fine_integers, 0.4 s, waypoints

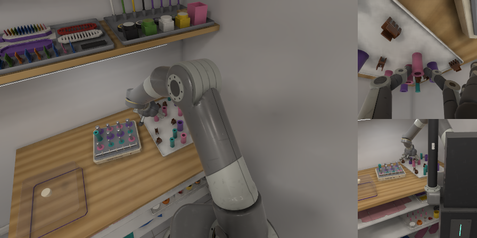R 676 315 67, 48 -14 -86, 39 92 6, 28, tips 0 -26 177, 30 125 157, 0 25 179, -30 125 157. Base. Camera 18 159 778, 66 2 -75, 3 -100 0
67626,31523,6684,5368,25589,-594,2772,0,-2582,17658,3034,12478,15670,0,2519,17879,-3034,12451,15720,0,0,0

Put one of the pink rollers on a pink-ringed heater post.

66626,33940,11342,5357,25739,-510,1242,0,-2094,17454,3034,11415,16511,0,1789,17660,-3034,11589,16393,44,0,4
